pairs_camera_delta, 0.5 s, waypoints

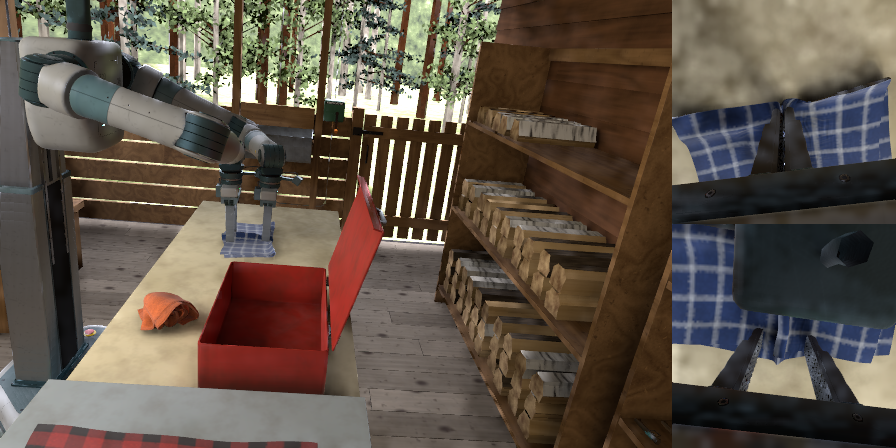R -327 31 1534, -7 94 34, 8 34 -94, 55. L -221 40 1550, -12 94 33, 8 34 -94, 3. Base. Camera 1386, 9 -94 -33

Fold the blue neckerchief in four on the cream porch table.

R: position x=-7 y=-1 z=+8 grip=+2 | L: position x=-1 y=+3 z=+2 rotation rx=+0.1 ry=-0.1 rz=+0.2 grip=+2 | base forward=+0 left=+0 turn_left=+0.0
